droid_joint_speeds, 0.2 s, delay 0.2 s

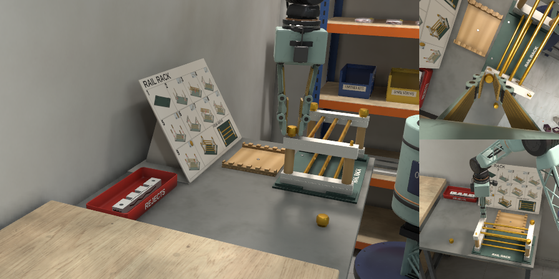R joints 14 27 106 0 47 -52, 719 -176 971, 0 0 -100, -61 79 0, 26. Torso joints 14. Base. Camera 1700 452 1316, -69 -65 -32, -69 72 3

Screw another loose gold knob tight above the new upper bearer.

[0.00, 0.00, 0.00, 0.00, 0.00, 1.55, 0.92, 0.000, 0.000, 0.000, 0.00]
